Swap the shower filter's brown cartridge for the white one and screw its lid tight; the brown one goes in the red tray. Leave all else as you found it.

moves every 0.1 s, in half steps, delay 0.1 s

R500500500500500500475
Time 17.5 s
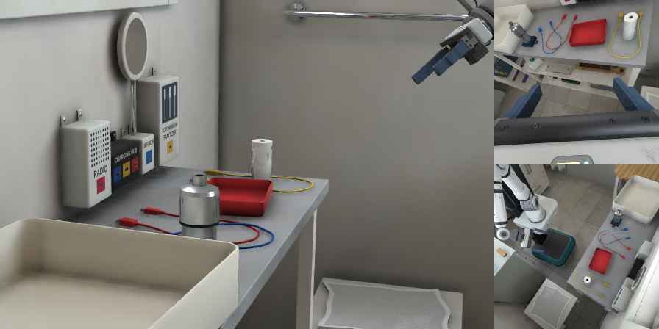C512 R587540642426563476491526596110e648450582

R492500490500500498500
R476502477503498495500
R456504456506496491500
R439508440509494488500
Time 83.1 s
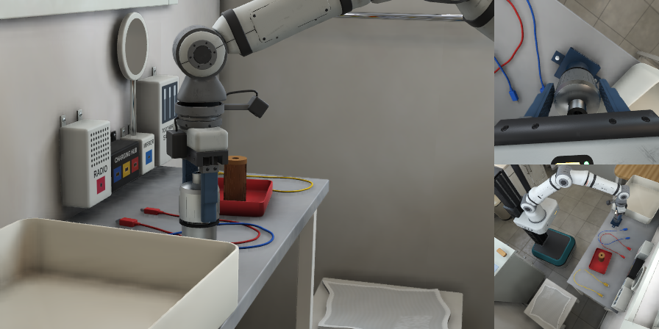C512 R484580541500600500546500411068e571491554

R500500500498382500500
R500500500500382500500
R502500500500382500500
R500498500500390500500
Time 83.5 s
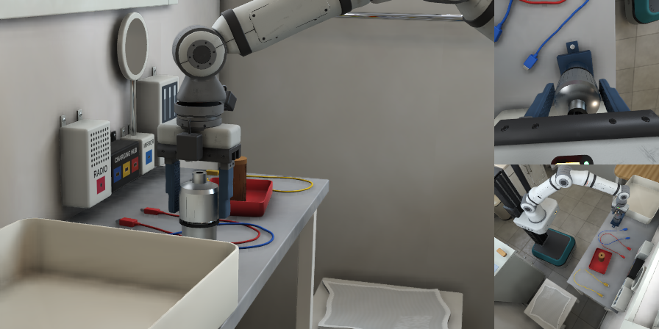C512 R484580541500600500597500475068e571491554

R500498500500428500500
hold
hold
R500500500500500500480
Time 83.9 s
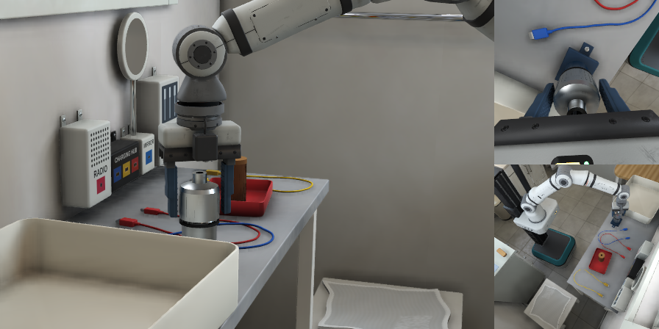C512 R484580540500600500596500527068e571491553

hold
hold
hold
hold
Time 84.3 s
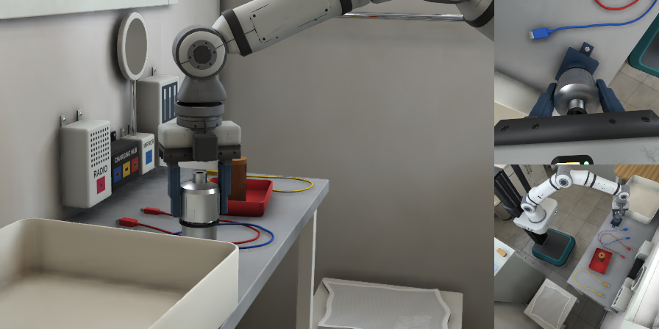C512 R484580540500600500596500528058e571491553

hold
R500500500500508500500
R500500500500546500500
R500500500500588500500
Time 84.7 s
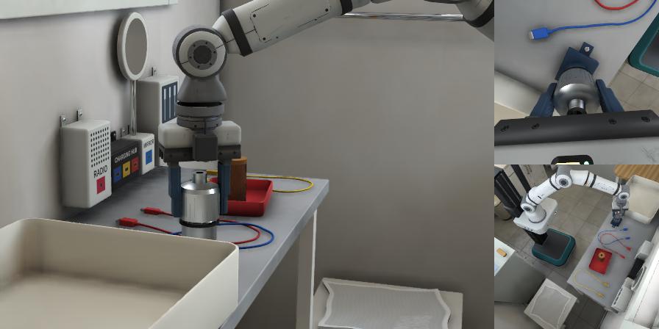C512 R484580540500600500597500526058e571491553

R500500500500612500500
R500500500502616500500
R500500500502618500500
R500500500502618500500
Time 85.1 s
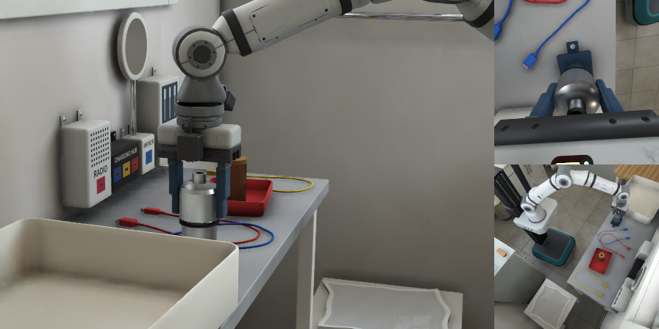C512 R484580540500600500590500457058e571491554

R500500500502616500500
R500500500502616500500
R500500500502616500500
R502500500502618498500
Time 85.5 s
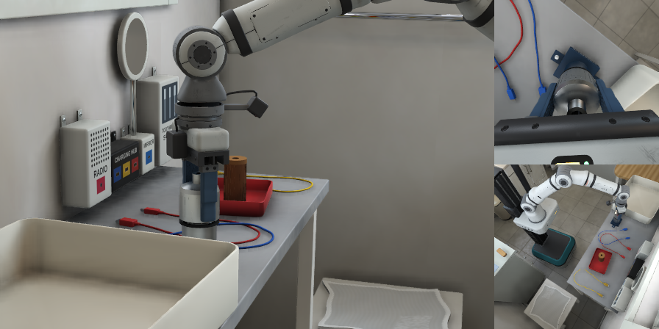C512 R484580540500600499530499405057e571491554

R502500500504618499500
R502500500504616499500
R502500500502616498500
R502500500502616498500
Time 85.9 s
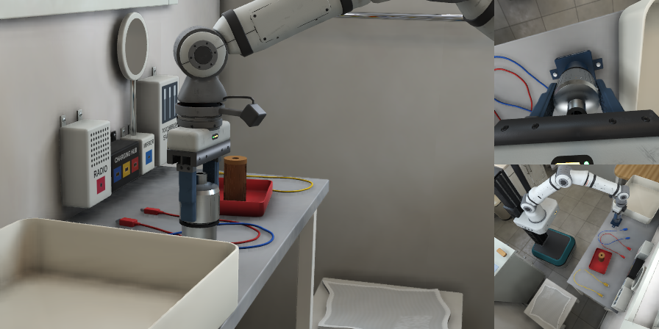C512 R484580540499600499450499414058e571491554

R502500500502618498500
R502500500502618498500
R502500500503618497500
R502500500503616497500
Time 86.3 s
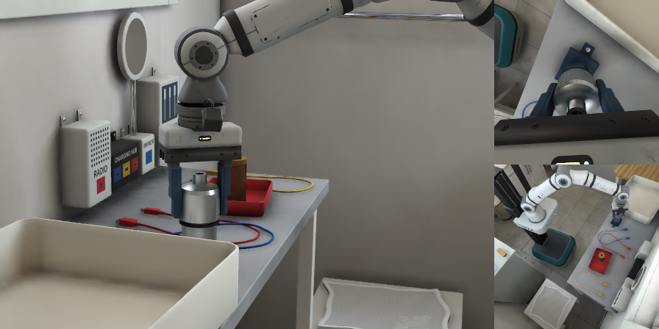C512 R484580540499600499402498479057e572491554

R502500500503616497500
R502500500503616497500
R502500500501618496500
R502500500500610498500
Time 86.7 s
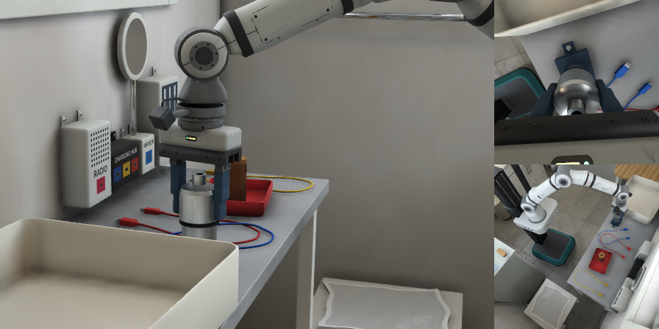C512 R484580540499600500418499557057e572491554

R502500500500576498500
R502500500500536498510
R502500500500512498500
hold
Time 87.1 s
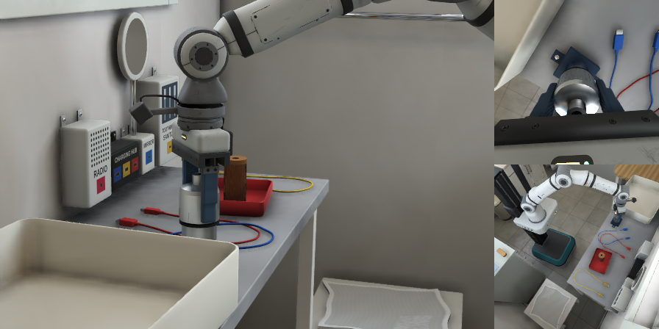C512 R484580540499600500460499592057e572491553

R500498500
R500498500500492498500
R500498500500454500500
R500500500498412500500
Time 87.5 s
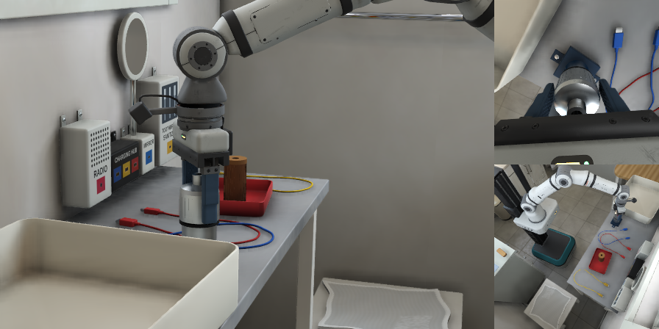C512 R484580540500600500460500592067e571491553

R500500500498390500500
R500500500498386500500
R500500500500386500500
R500498500500384500500
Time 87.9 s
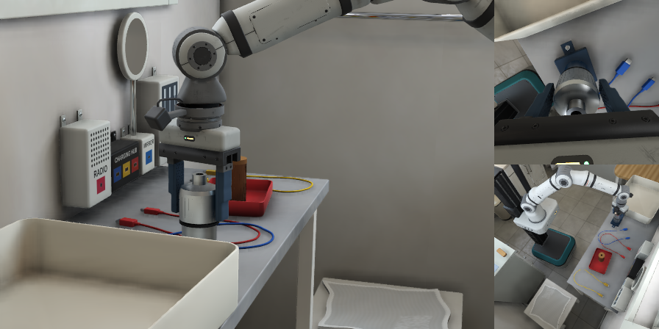C512 R484580540500600500411500545067e571491554

R500498500500384500500
R500500500498384500500
R502500500498386498500
R500500500500386498500
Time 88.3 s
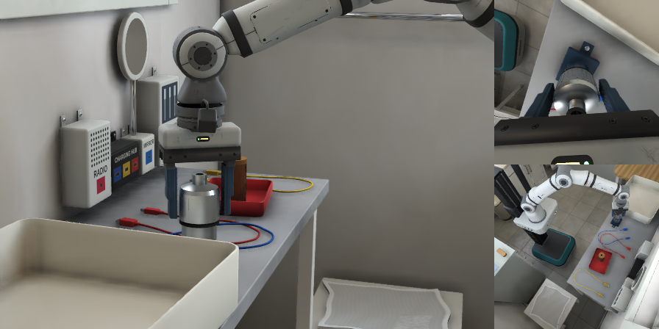C512 R484580540500600500406500466067e571491553

R500500500500384500500
R500500500498384500500
R502498500498386500500
R500500500498386500500
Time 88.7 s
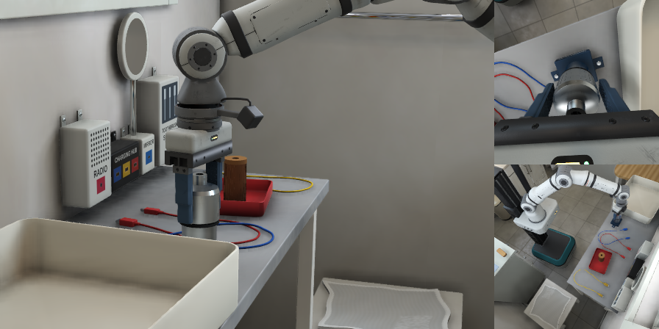C512 R484580540500600500461500408067e571491553

R500500500500384500500
R500500500500384500500
R500498500500384500500
R500498500498386500500
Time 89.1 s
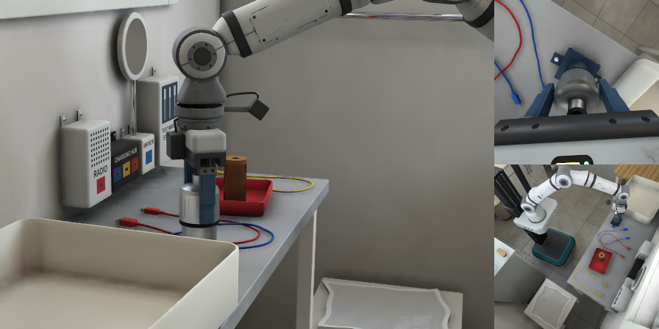C512 R484580541500600500540500408067e571491553

R500500500498386500500
R502500500500384500500
R502500500500384500500
R500498500500392500500
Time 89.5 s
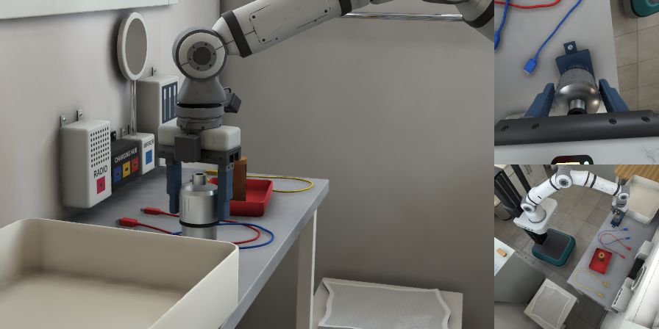C512 R484580541500600500594500467067e571491554

R500500500500430500500
R500500500500472500500
hold
hold
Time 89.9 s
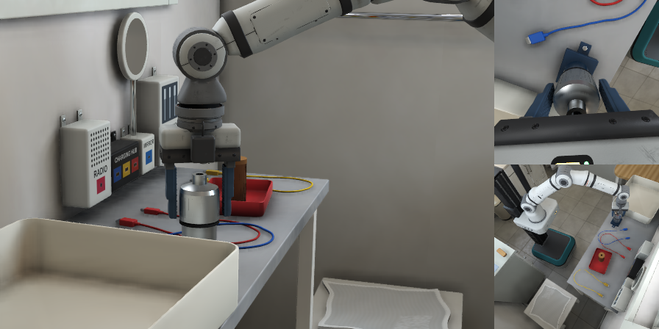C512 R484580540500600500598500518067e571491553

R500500500500500500480
hold
hold
hold
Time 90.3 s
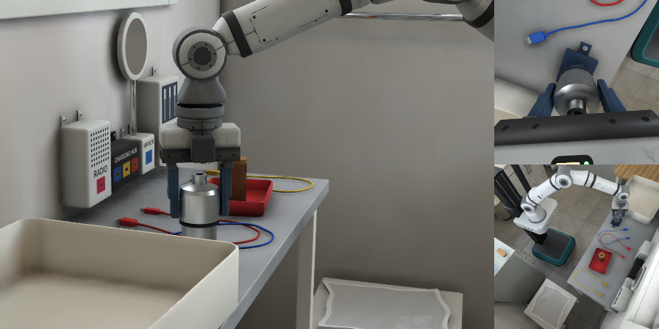C512 R484580540500600500598500518058e571491554

R500500500500508500500
R500500500500544500500
R500500500500584500500
R500500500502604500500
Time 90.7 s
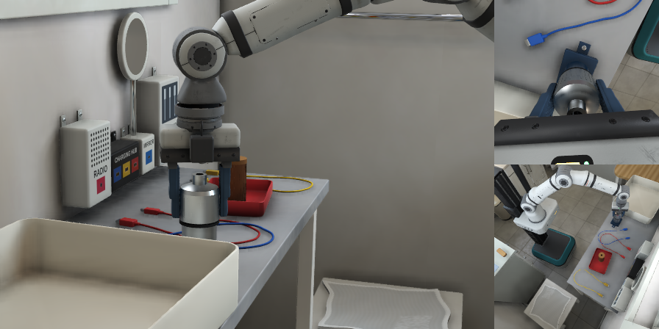C512 R484580540500600500600500506058e571491554

R500500500502608500500
R500500500502610500500
R500500500502610500500
R500500500502608500500
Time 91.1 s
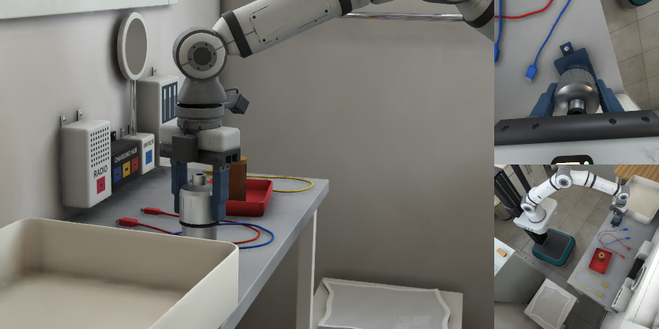C512 R484580540500600500577500436058e571491554

R500500500502608500500
R500500500502610498500
R500500500502610498500
R500500500502610498500
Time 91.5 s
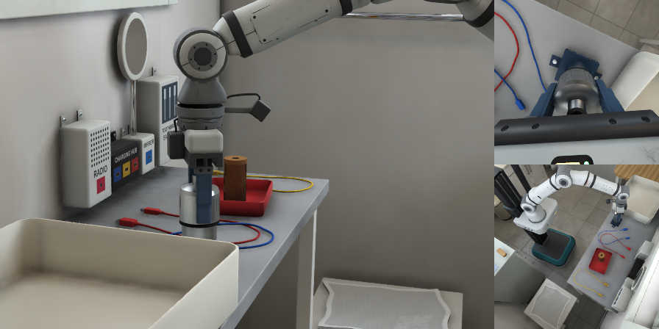C512 R484580540500600499511499401058e571491554

R500500502502608498500
R500500502502608498500
R500500502502610498500
R500500502502610498500
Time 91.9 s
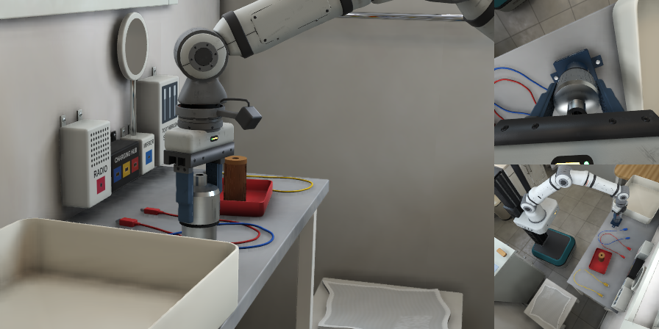C512 R484581540499600499438499421058e571491554

R502500502503610497500
R502500502503608497500
R502500502503606497500
R502500502503596497500
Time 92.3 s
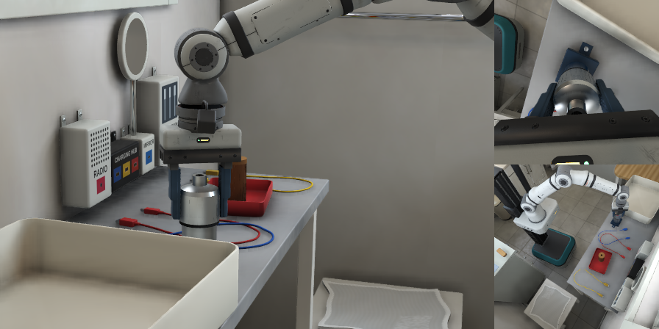C512 R484581540499600499401499487058e571491554

R502500502503580497500
R502500502501562496500
R502500502500550498500
R502500500500538498500
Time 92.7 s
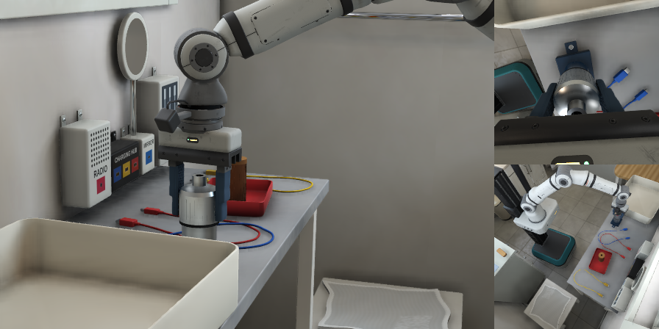C512 R484581540499600500410499543058e571491554

R502500500500528498500
R500498500500520498500
hold
hold
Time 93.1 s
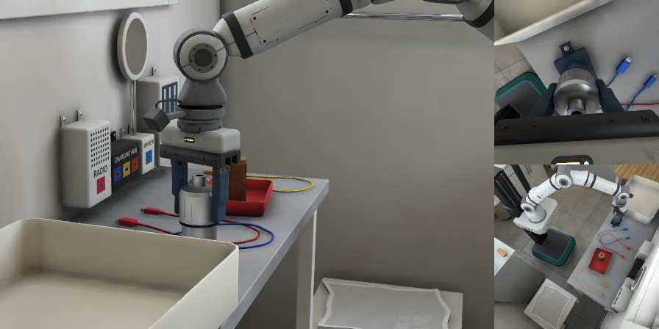C512 R484581540499600500419499559058e571491553

hold
hold
R500498500500506500522
hold
hold
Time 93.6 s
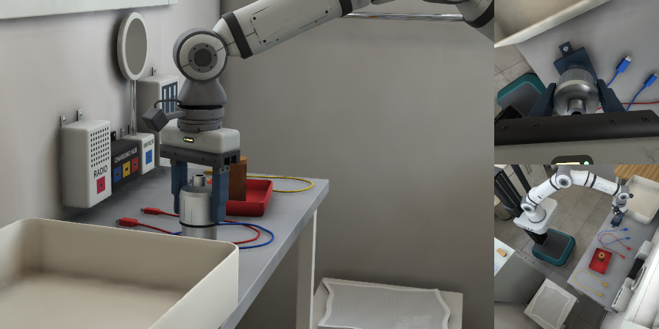C512 R484581540499600500420499560064e571491553

R502500500
hold
hold
R500490500
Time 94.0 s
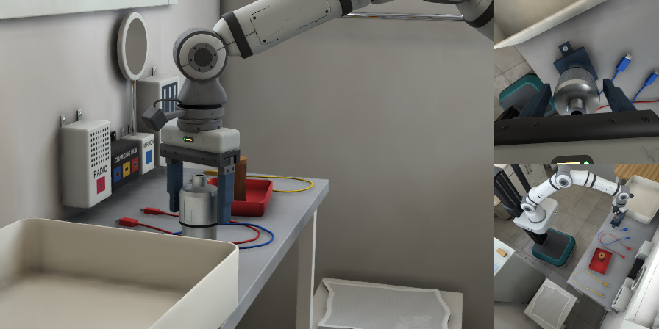C512 R484581540500600500421499561079e571491553

R500474500
R500448500
R500424500
R500408500
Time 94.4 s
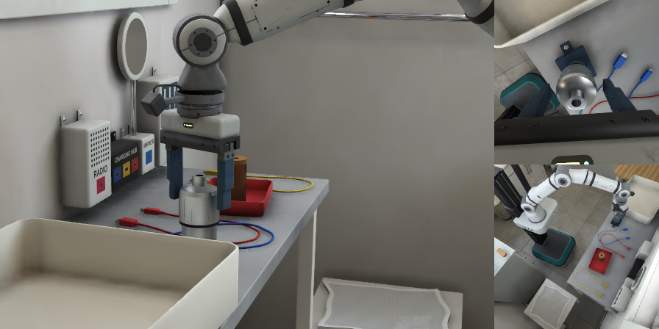C512 R484573541500600500421499561079e572490554

R500406500
R500420500
R502442500
R500468500
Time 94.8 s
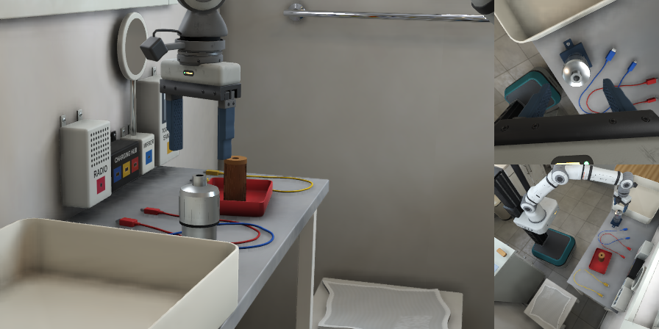C512 R484556541499600500421499561079e575486554

R500486500
hold
hold
hold
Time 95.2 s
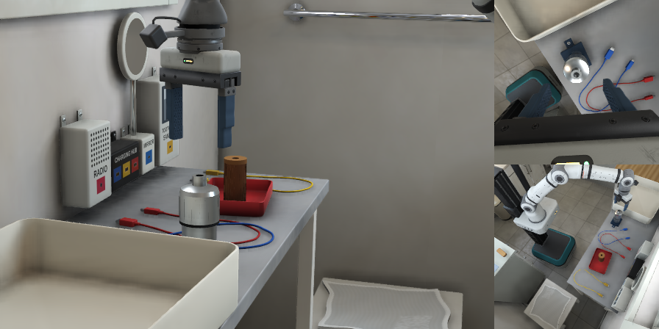C512 R484553541500600500421499561079e576485554

hold
hold
hold
hold
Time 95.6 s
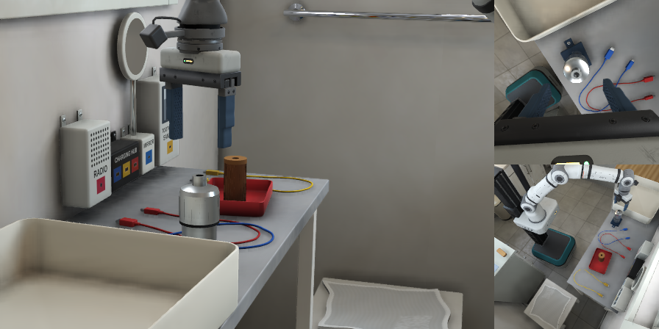C512 R484553541500600500421499561079e576485554

hold
hold
hold
hold
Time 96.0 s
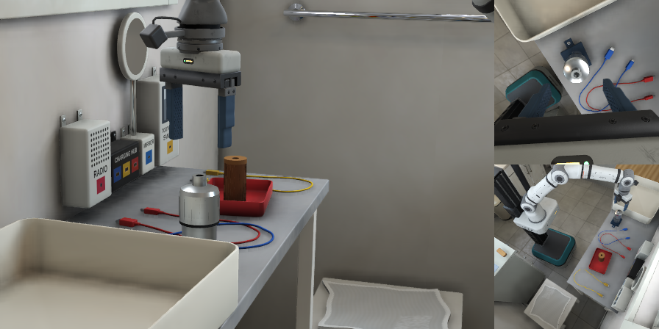C512 R484553541500600500421499561079e576485554

done
